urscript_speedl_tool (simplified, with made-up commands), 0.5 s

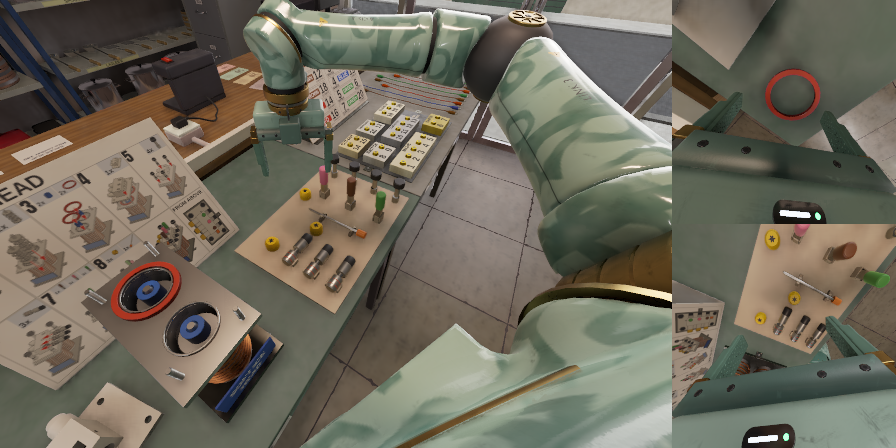R -77 312 411, -1 100 0, 99 1 11, 110. L -663 460 77, 1 100 1, -3 1 -100, 110. Base. Camera 517, 0 76 65, 100 0 0

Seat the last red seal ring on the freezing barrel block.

right: speedl(in_tool([0.000, 0.000, 0.000, 0.00, 0.00, 0.00]), a=5)
right: rq_move(0)
left: speedl(in_tool([-0.004, 0.031, 0.092, 0.00, -0.01, 0.00]), a=5)
left: rq_move(1)
set_base([0.000, 0.000, 0.000])
